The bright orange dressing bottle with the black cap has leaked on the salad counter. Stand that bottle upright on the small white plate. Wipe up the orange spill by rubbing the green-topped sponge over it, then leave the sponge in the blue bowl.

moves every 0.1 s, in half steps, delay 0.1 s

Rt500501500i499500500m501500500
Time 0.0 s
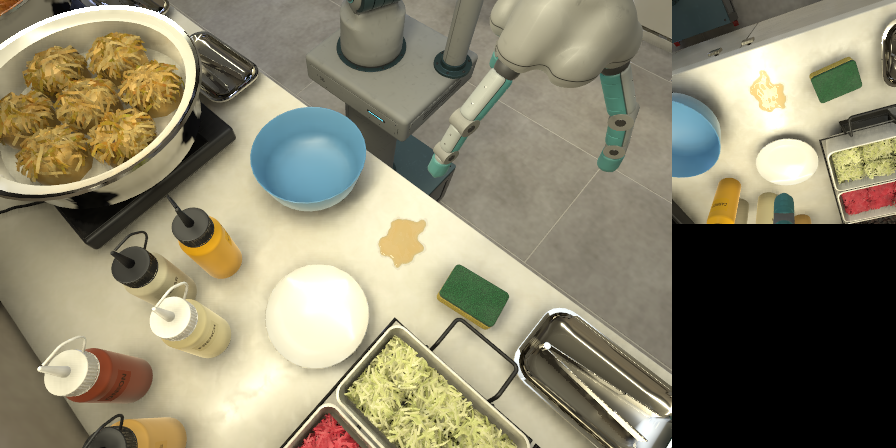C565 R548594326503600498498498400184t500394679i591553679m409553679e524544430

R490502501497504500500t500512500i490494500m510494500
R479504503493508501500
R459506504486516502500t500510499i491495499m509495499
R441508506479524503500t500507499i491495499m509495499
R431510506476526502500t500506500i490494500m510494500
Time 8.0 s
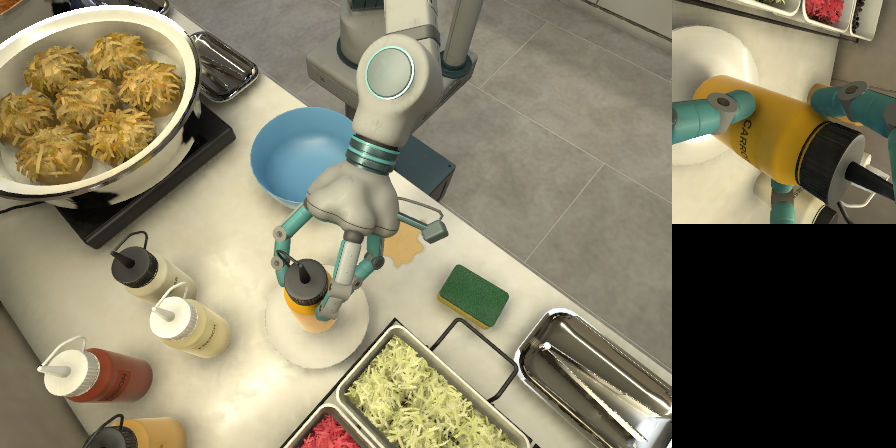C565 R489629285465564432426436478064t500464677i532516676m453525679e515547436

hold
hold
Rt500510496i478500492m532487488
hold
R500506500502500499500
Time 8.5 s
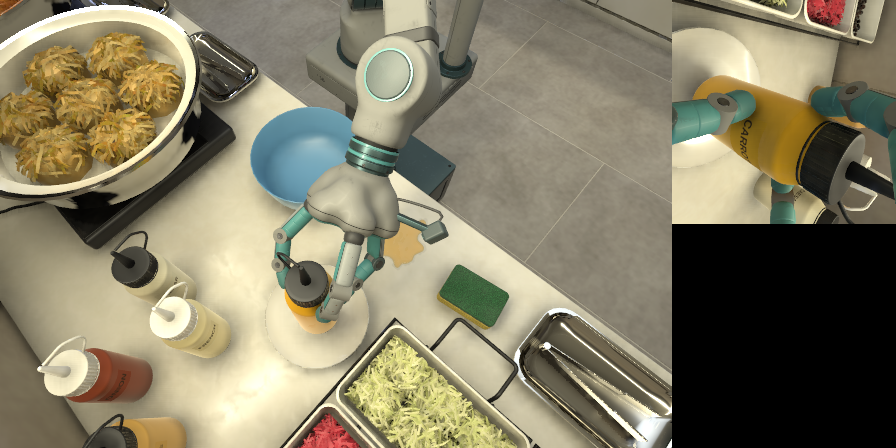C565 R489628285465564432426436477064t500464676i532516677m453526679e515547436

R499522498505500496500
R499532498506500498500i478501492
R499530498t500509497m533487488
R500520500
R501506502500500500500
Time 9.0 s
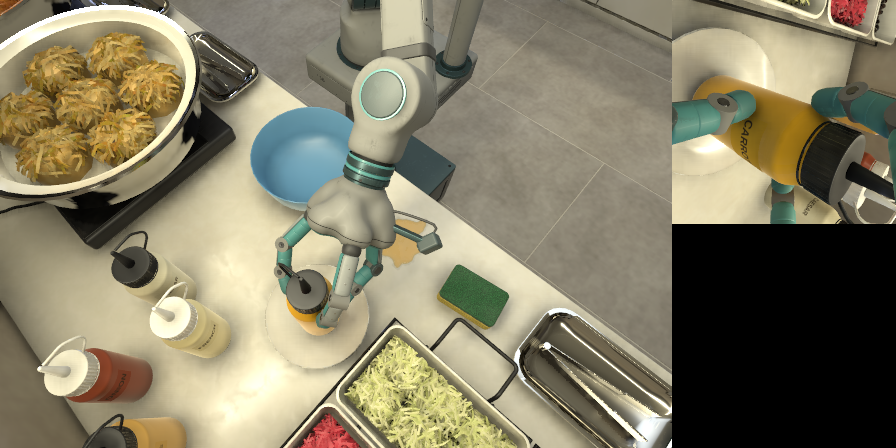C565 R489636285466567434425438475064t500464676i532517677m453526679e515548432

Rt500508497i477501492
hold
hold
hold
R500498500t500506498i485496495m525490492
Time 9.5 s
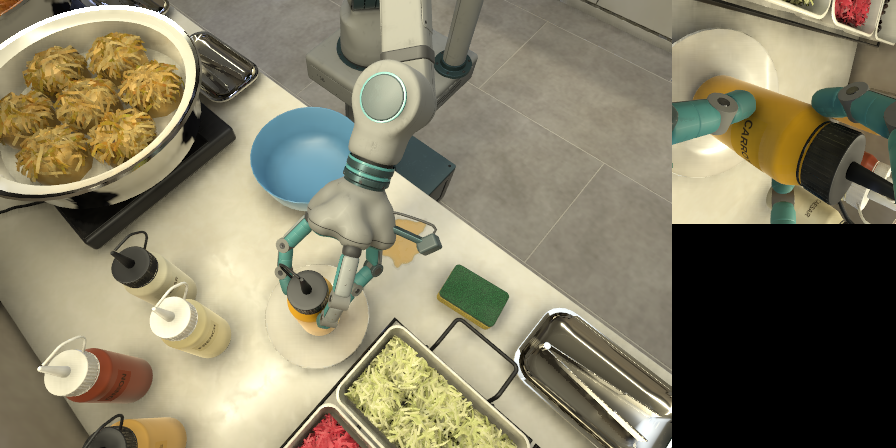C565 R489636285467567434425439475064t500464677i532517677m453526679e515548432

Rt500502499i494500498m509497498
R500498500t500499500i501501500m499500500
Rt500497500i502503500m497501500
Rt500495500i504504500m497502500
Rt500478501i520513501m487509500
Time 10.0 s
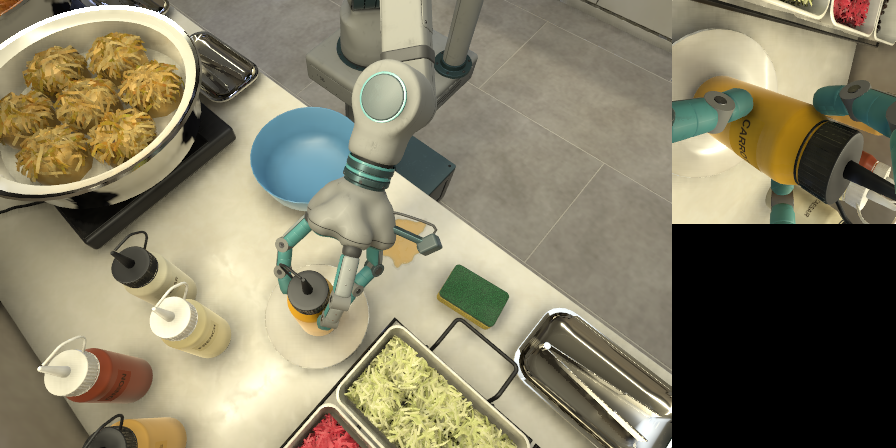C565 R489636285466567434425438476071t500460677i534518677m450527679e515548432

Rt500466501i528517501m477515499
Rt500470501i526516501m481512499
Rm493505499
Rm503499500
R501500502m505497500
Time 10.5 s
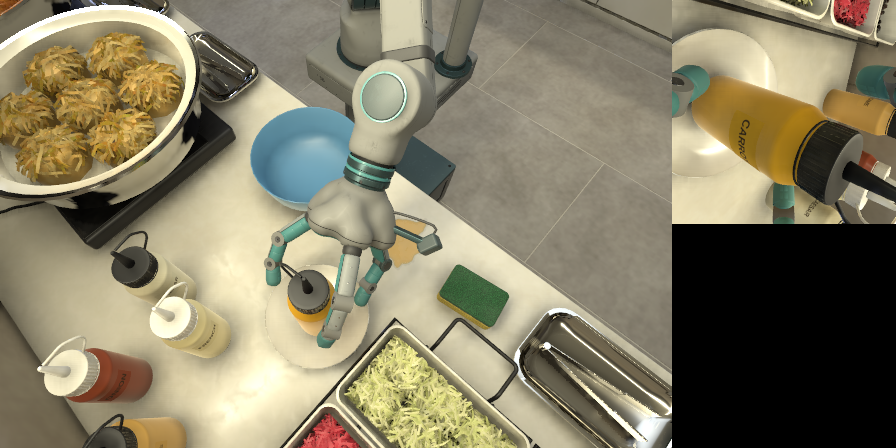C565 R489636285466567434425438475132t500425678i564536679m431540679e515548432

R507492515m504498500
R516482534
R525474550
R531468563
R536464566502500499500
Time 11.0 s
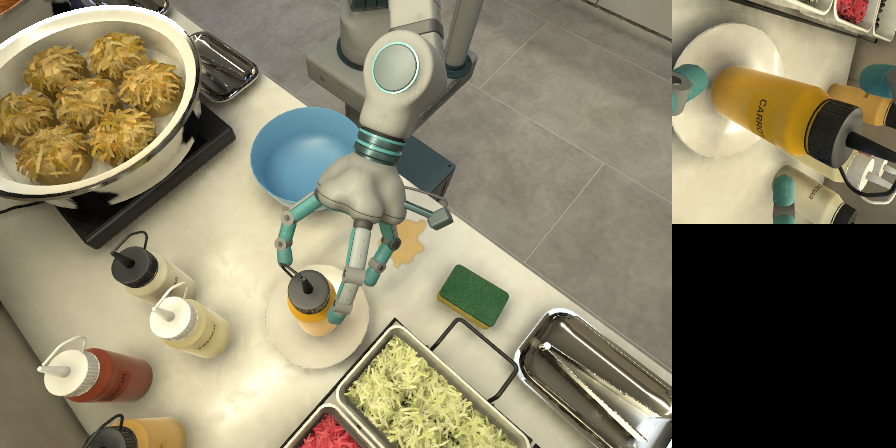C565 R494630295467567434425438476130t500425678i564537679m435538679e515545444

R539466567503498497500
R549472553506490495500
R557480535511482491500
R557490511515476487500
R553498491517472486500
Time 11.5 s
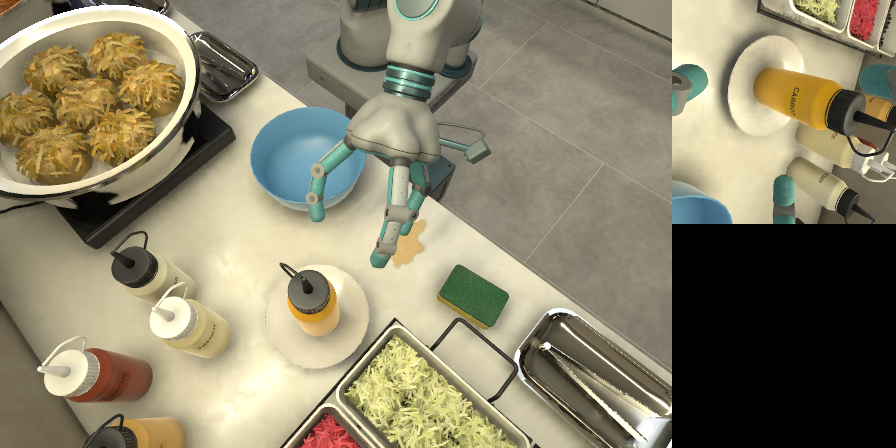C565 R508624307479573435425445462130t500425678i564537679m435538679e513543457

R555504481515470484500
R557504480513470484500
R557504480508470485500
R555504481504468483500
R557504483498468483500
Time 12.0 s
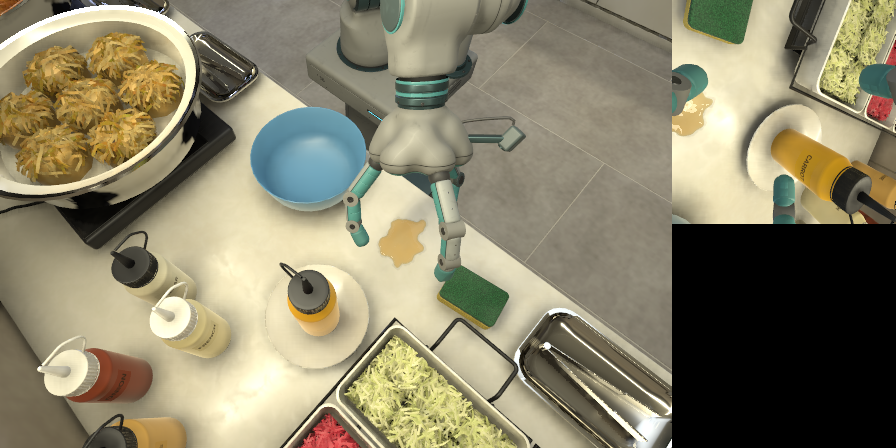C565 R523626303505580440432459439130t500425678i564537679m435538679e515542450

R557506483494468481500
R552508484490470482500
R549508484487470482500
R549516484486470481500
R545528485487474482500
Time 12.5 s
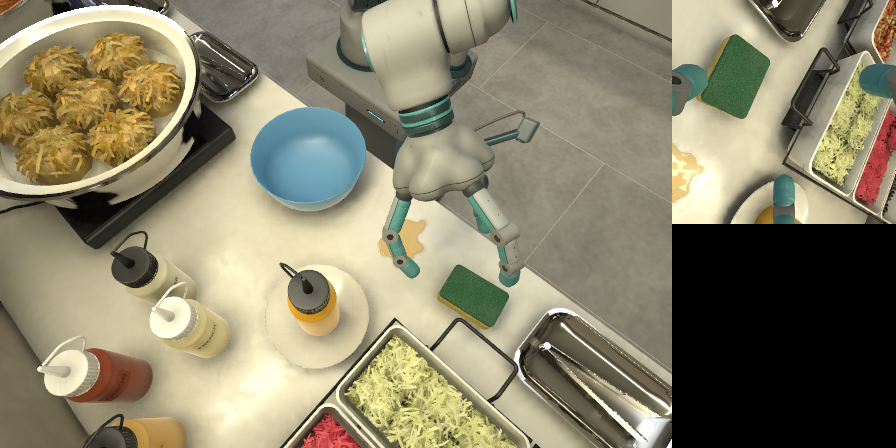C565 R541628298539569439447462424130t500425678i564537679m435538679e516543441

R529534491491482489500
R513538497495492494500
R503524500
hold
hold
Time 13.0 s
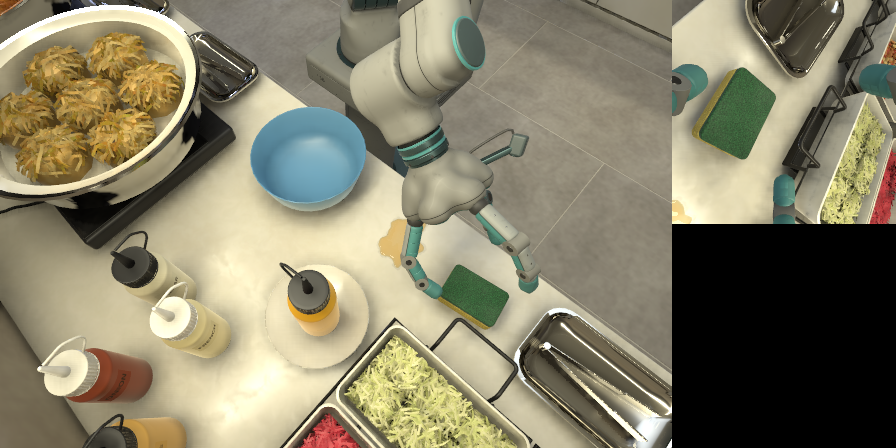C565 R546635296547564439451461422130t500425678i564537679m435538679e515545435

hold
hold
hold
hold
R500502500500498500500
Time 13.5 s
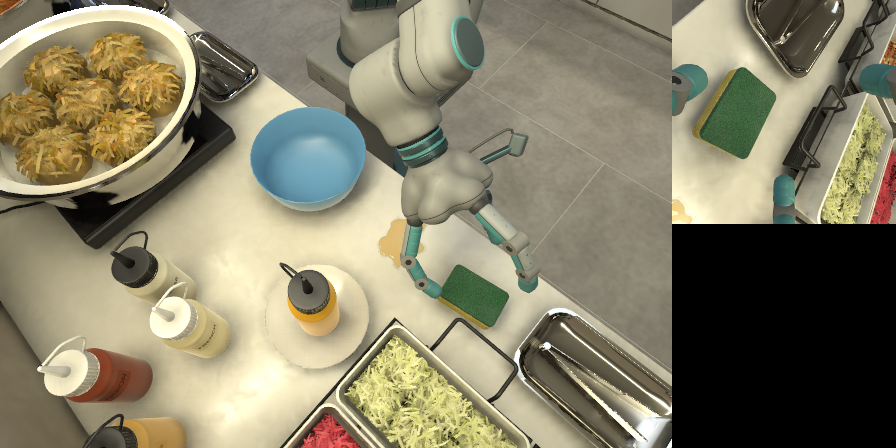C565 R546635297547564439451462422130t500425678i564537679m435538679e515545435

hold
hold
hold
R503512495t500511500i489494500m511494500
R506528489
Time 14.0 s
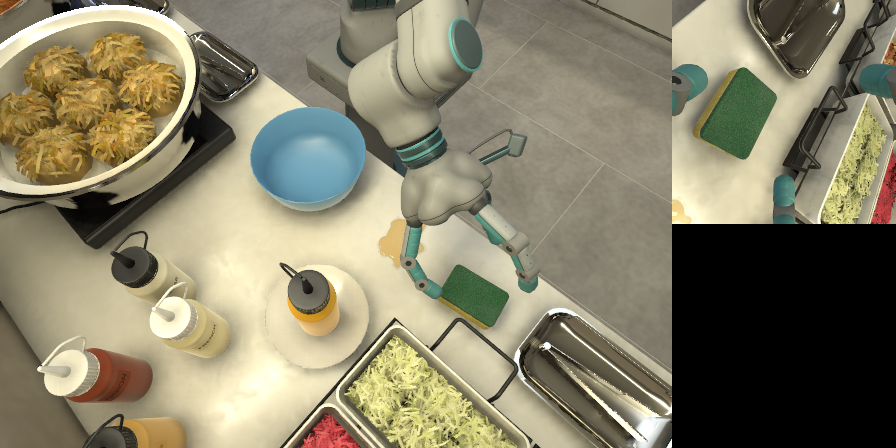C565 R546636296548564440452461421126t500427678i563536679m437537679e515545434

R511546482t500510500i489494500m511494500
R513554481500502500500i495498500m504497500
R511554482t500504500i497499500m503498500
R508548488t500502500i496498500m504498500
R505540493t500508499i489493498m511493498
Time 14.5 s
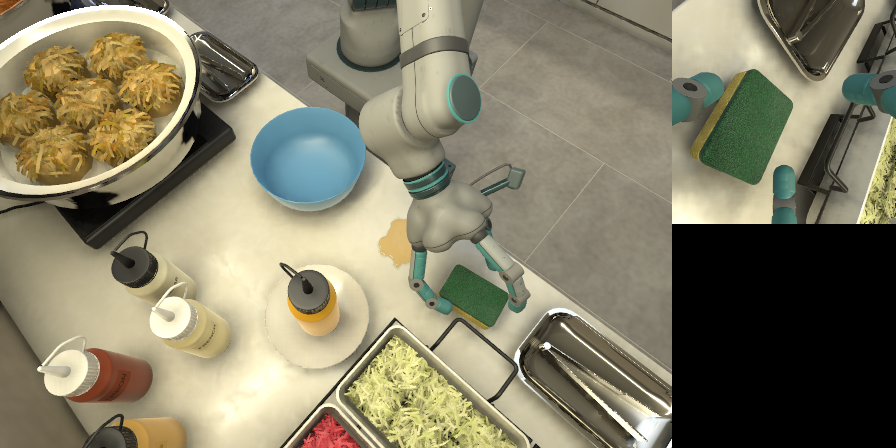C565 R549650291547564440451462421101t500439678i552530679m448530679e516549424

R502528496t500503500i497498500m503498500
R500516500t500500501i503502501m497501501
hold
hold
Rm499501500
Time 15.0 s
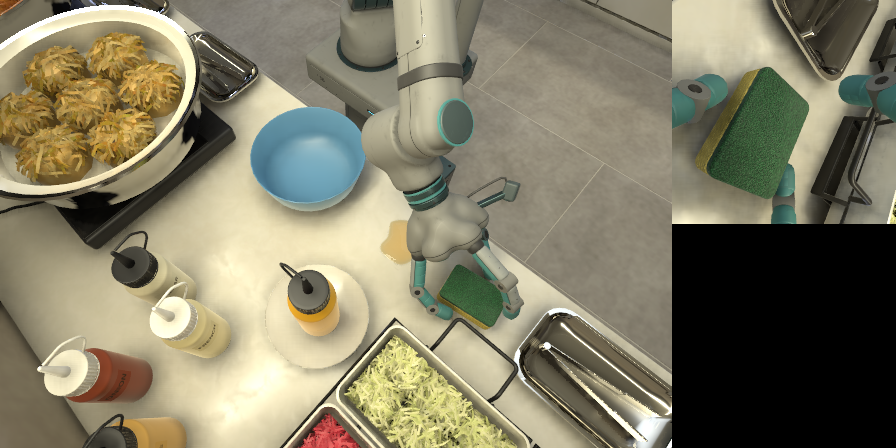C565 R549654291547564439451462422099t500440679i551530679m448529679e516550422

Rt500506500i495496500m506497500
Rt500512500i489494500m511494500
Rt500512500i489494500m511494500
Rt500513500i489494500m511494500
Rt500513500i489493500m511493500
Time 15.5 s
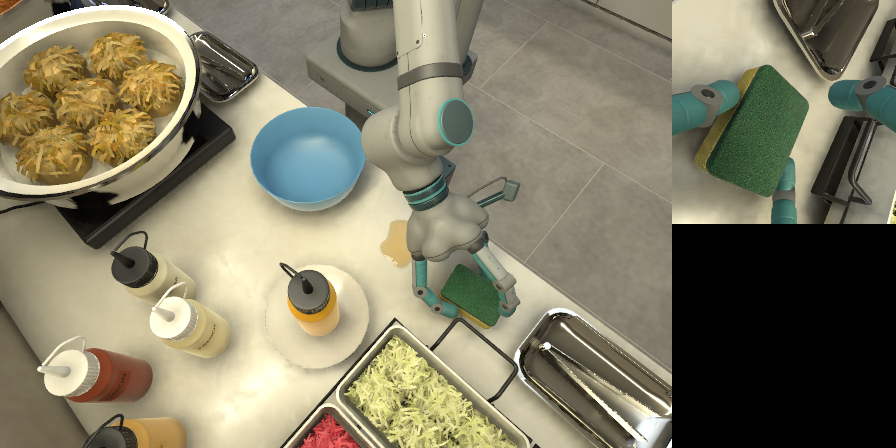C565 R549654291547564439451462421078t500451679i542524679m458525679e516550422

Rt500513499i489493499m512493499
Rt500514499i489493499m512492499
Rt500508500i489494500m502498499
Rt500500499i490494500
Ri490494500
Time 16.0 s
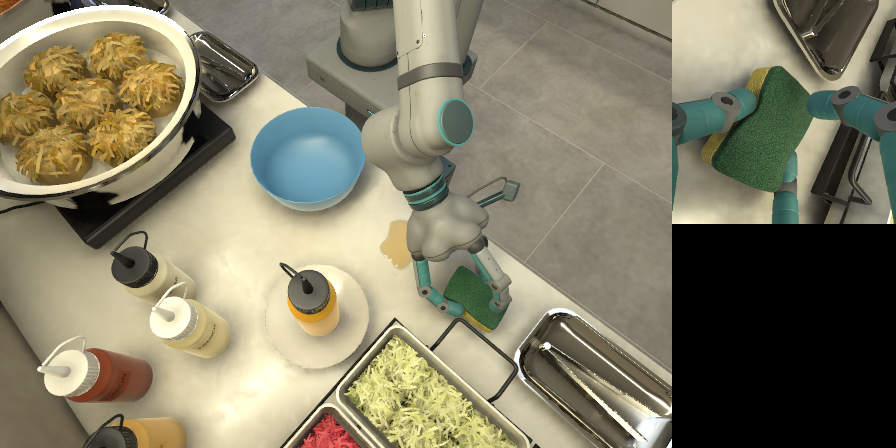C565 R549654291547564439451462421052t500463680i524514679m464523680e516550422

Rt500508497i498499498m509493497
Rt500514496i497498496m514490495
R500496500t500516496i495497495m518488494
R500480500500502500500t500512496
R498464501501508502500m511491495
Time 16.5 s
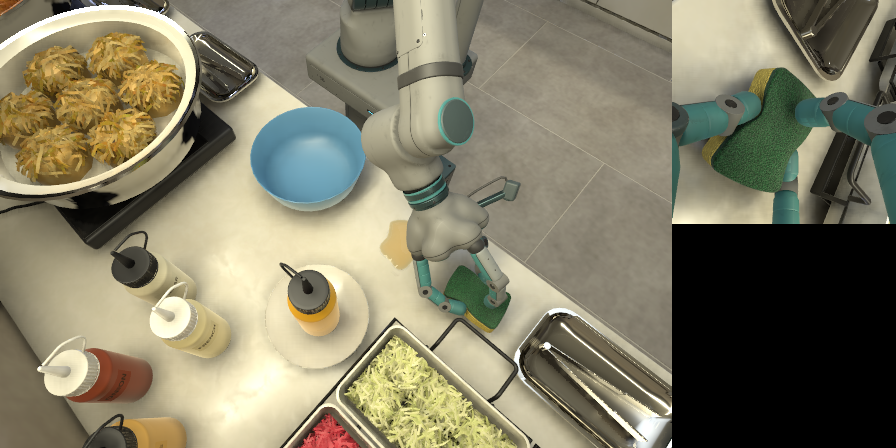C565 R549652291547564439451462422035t500470678i516509674m473519678e517550423

R494454505504518502500t500509497i498499499m509491496
R491452511508524503500
R489462512511526504500
R486482512511526504500t500508497i499499500m508492496
R486492512511524504500
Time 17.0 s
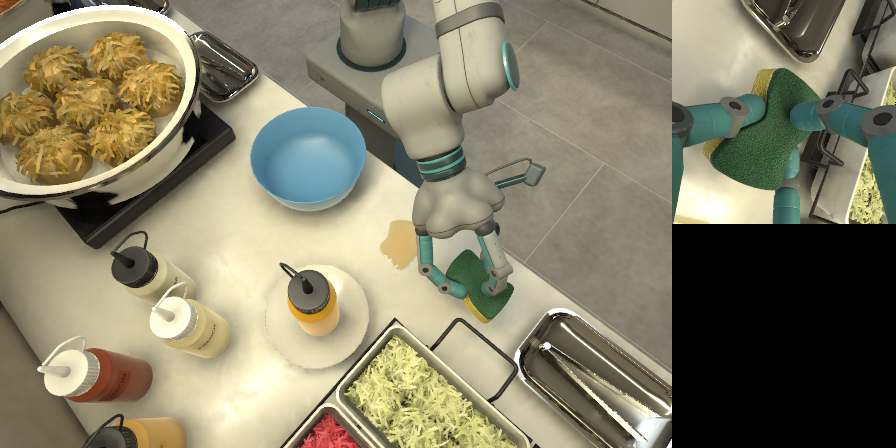C565 R546643293534569437438466429030t500472678i515508674m475518677e518545432

R486492512511524504500i499499500
R486494512510524505500t500508497
R486494512510526505500i499500500m508492496
R482494513510528505500
R482496516508530503500i499500500
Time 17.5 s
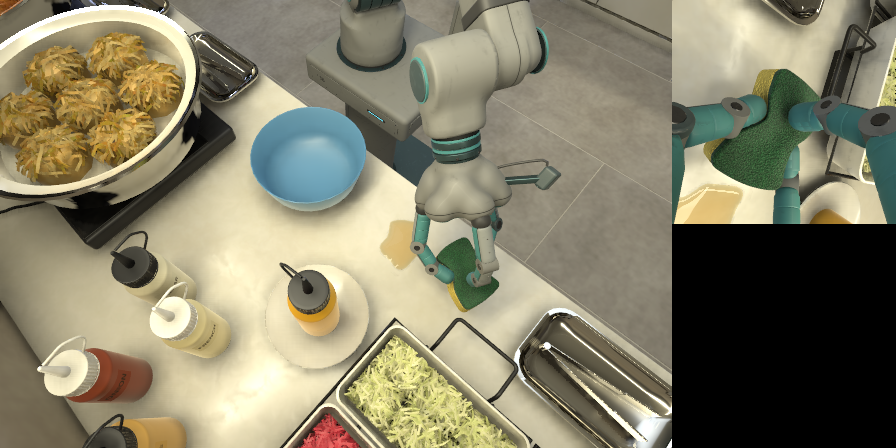C565 R542641297517577438424470442028t500473678i513507674m476518677e519543437

R482500516505532503500m508491496
R482500516503534503500t500508497
R480504517498534504500
R480506517495534504500e499496508
R480508517493536504500i499499500
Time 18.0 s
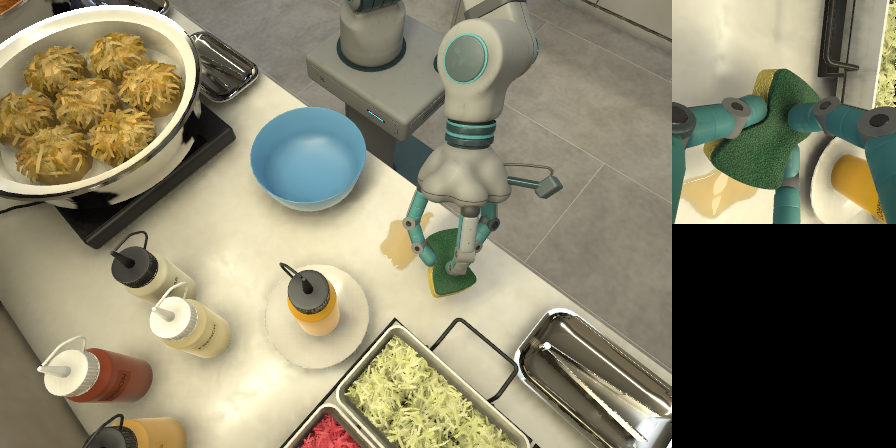C565 R535642302493579439410468470027t500474678i513507674m477517677e519543442

R480510517491534505500
R482512516488532505500t500508497m508491497
R482514516485532505500
R482514516484532503500m508491496
R485512513487530503500t500509497i499500500m509491496
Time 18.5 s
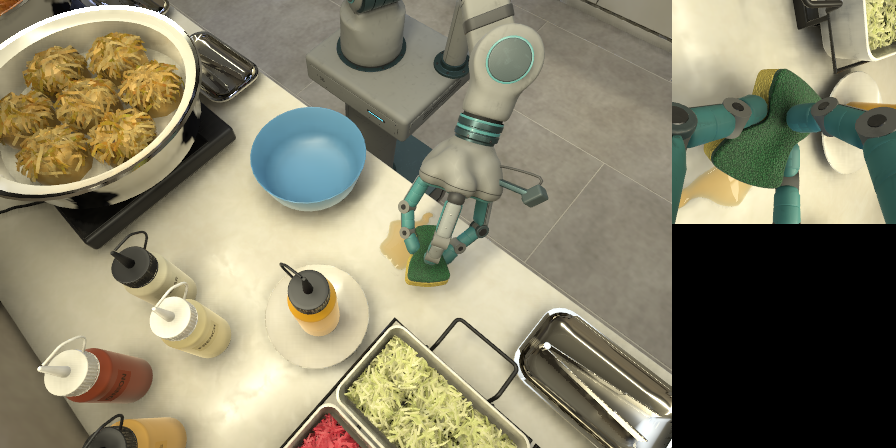C565 R529645306469571436407463503026t500474678i512507674m477517678e519544442

R489510509491520502500
R494508505493512501500
R495508504496510501500t500509496i498499499m509491495
R495506504497510503500m509490495e501522502
R495506504496508501500t500509496e498538510
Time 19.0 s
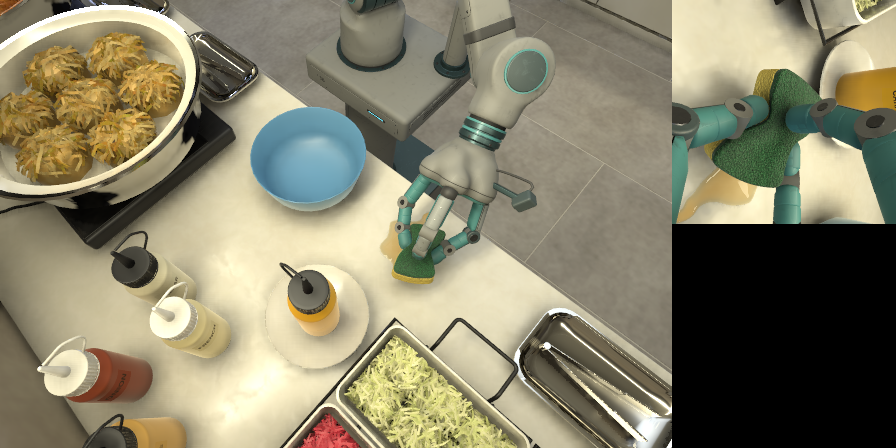C565 R527647308459566437410462518023t500475678i510506673m478517678e521547440

R494512505496508501500e496544514
R495526504498508501500e500546506
R498534504498506501500t500509496e500546503
R498526504e500530503
hold
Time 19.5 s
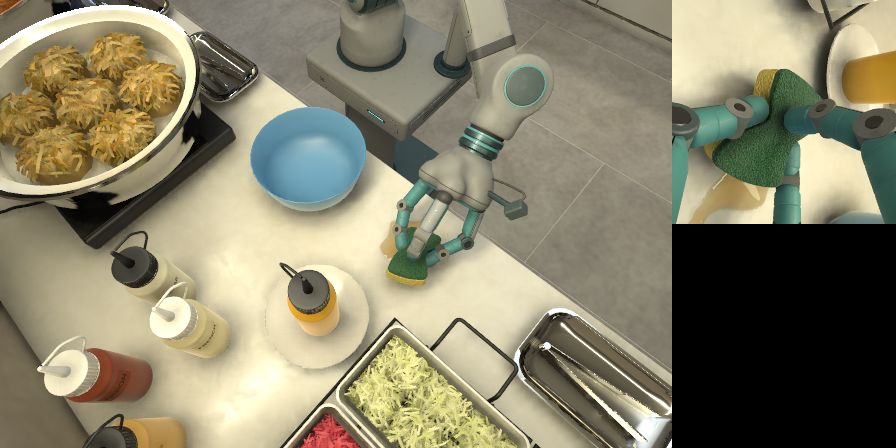C565 R526653309455564438411461525023t500475678i510506673m478517678e520558442

R500502500
hold
R500502500
R501516502e498516501
R501530502e500532503
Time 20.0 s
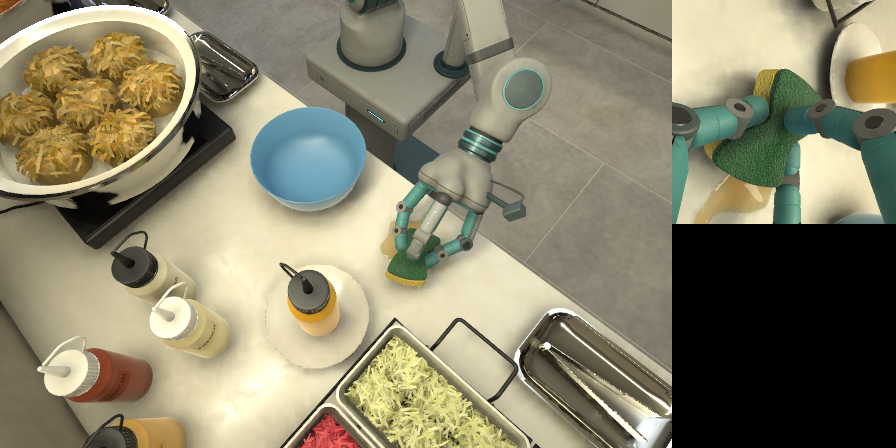C565 R526655309455564438411461525022t500475678i510506673m478517678e520560442

R489522509e492524512
R474512522
R459510533
R452508536
R457506539
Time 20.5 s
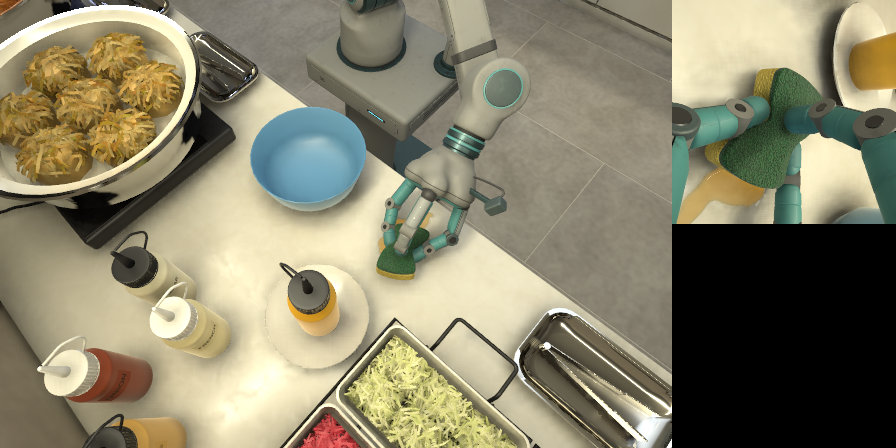C565 R519657315455564437411462525022t500476678i510506673m479517678e516562449

R471506543
R499508527
R529508506
R545506488
R550504472e520512465
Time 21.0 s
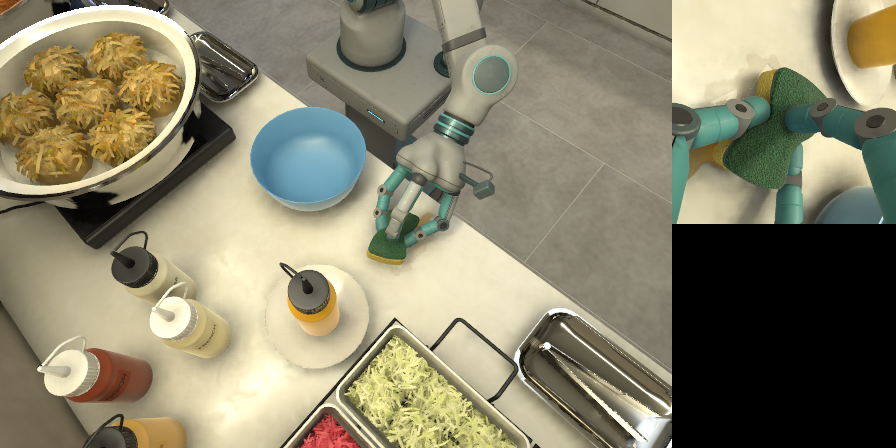C565 R520657319455564438411462525023t500477678i511506673m480519678e515562453

R550506475e519514467
R546504489e514510480
R523504512e500506506
R493504532e485504529
R469506540
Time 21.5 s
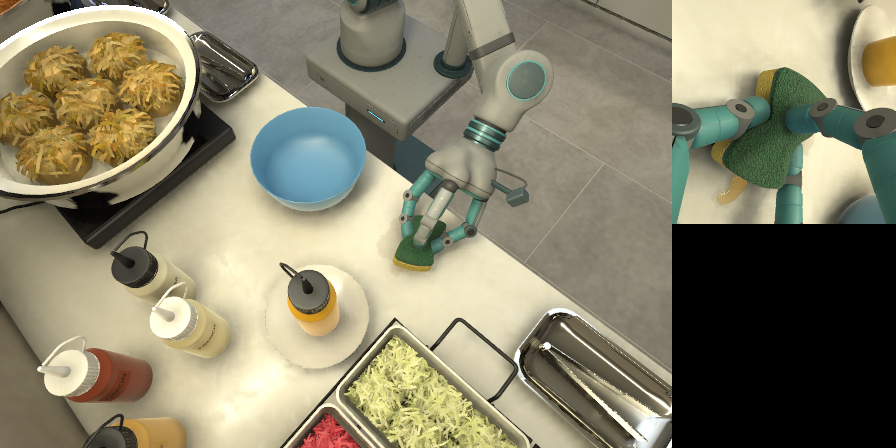C565 R529657318455564438411461525022t500476678i511506673m480518678e517565450

R457506539
R459506541i499499500
R472506540
R501506526
R529506506
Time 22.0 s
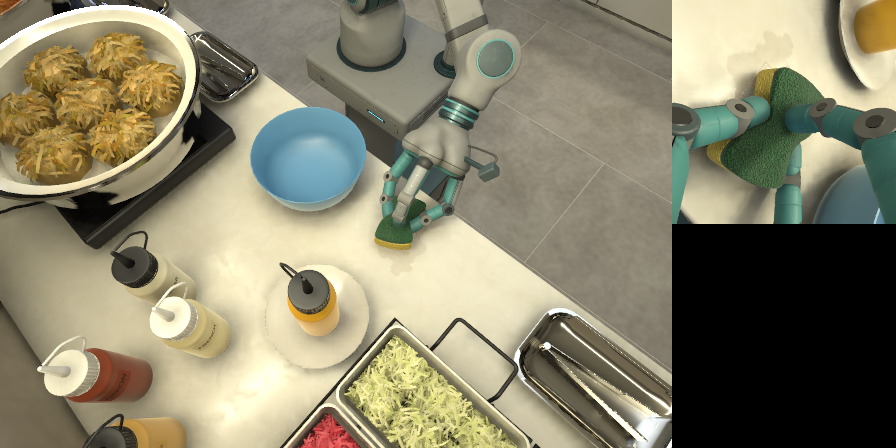C565 R522657327455564437411462525022t500476678i511506674m480518678e511565460

R545506488e515508471
R549504474e523512462
R545504469e525510462
R537504473
R522504483
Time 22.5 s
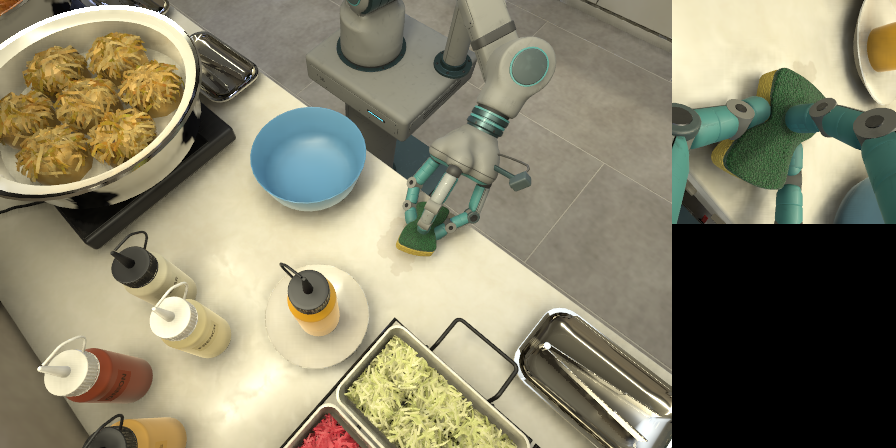C565 R534657322454564438411461525022t500477678i511506674m480519678e517567451

hold
R502504499
hold
R500502500
R500486500500498497500
